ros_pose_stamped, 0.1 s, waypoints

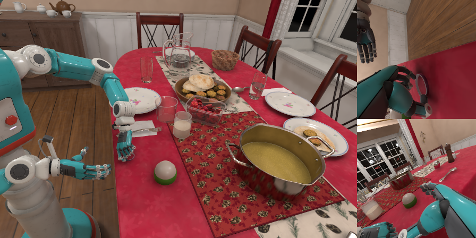R 357 76 878, 17 97 -18, 99 -17 0, 63, tips 10 -19 75, 14 80 75, 3 81 77, -8 81 74, -19 78 60. L 350 202 762, 43 8 -90, -18 98 0, 21, tips 10 -9 72, 11 -51 72, 4 -29 47, -7 -26 41, -14 -25 37. Camera 704 -182 1298, -35 73 -58, 88 47 7
right_pose: {position: {x: 0.3569, y: 0.0763, z: 0.8776}, orientation: {x: -0.587, y: -0.494, z: -0.490, w: 0.414}}
right_gripper: {position: 0.0634}
right_thumb: {thumb_x: 0.0101, thumb_y: -0.0188, thumb_z: 0.0753}
right_index: {index_x: 0.0136, index_y: 0.0801, index_z: 0.0751}
right_middle: {middle_x: 0.0025, middle_y: 0.0812, middle_z: 0.0765}
right_ring: {ring_x: -0.0083, ring_y: 0.0813, ring_z: 0.0740}
right_little: {little_x: -0.0192, little_y: 0.0785, little_z: 0.0598}
left_pose: {position: {x: 0.3499, y: 0.2021, z: 0.7623}, orientation: {x: -0.089, y: 0.970, z: 0.020, w: 0.225}}
left_gripper: {position: 0.0208}
left_thumb: {thumb_x: 0.0099, thumb_y: -0.0092, thumb_z: 0.0717}
left_index: {index_x: 0.0106, index_y: -0.0508, index_z: 0.0723}
left_middle: {middle_x: 0.0038, middle_y: -0.0290, middle_z: 0.0469}
left_ring: {ring_x: -0.0067, ring_y: -0.0262, ring_z: 0.0413}
left_little: {little_x: -0.0140, little_y: -0.0254, little_z: 0.0374}

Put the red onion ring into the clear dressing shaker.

right_pose: {position: {x: 0.3569, y: 0.0763, z: 0.8775}, orientation: {x: -0.583, y: -0.495, z: -0.493, w: 0.416}}
right_thumb: {thumb_x: 0.0101, thumb_y: -0.0196, thumb_z: 0.0743}
right_index: {index_x: 0.0135, index_y: 0.0809, index_z: 0.0750}
right_middle: {middle_x: 0.0025, middle_y: 0.0814, middle_z: 0.0761}
right_ring: {ring_x: -0.0084, ring_y: 0.0820, ring_z: 0.0735}
right_little: {little_x: -0.0192, little_y: 0.0787, little_z: 0.0600}
left_pose: {position: {x: 0.3498, y: 0.2022, z: 0.7703}, orientation: {x: -0.089, y: 0.970, z: 0.020, w: 0.225}}
left_gripper: {position: 0.0054}
left_thumb: {thumb_x: 0.0108, thumb_y: -0.0150, thumb_z: 0.0717}
left_index: {index_x: 0.0115, index_y: -0.0452, index_z: 0.0713}
left_middle: {middle_x: 0.0038, middle_y: -0.0289, middle_z: 0.0470}
left_ring: {ring_x: -0.0067, ring_y: -0.0263, ring_z: 0.0398}
left_little: {little_x: -0.0138, little_y: -0.0254, little_z: 0.0370}
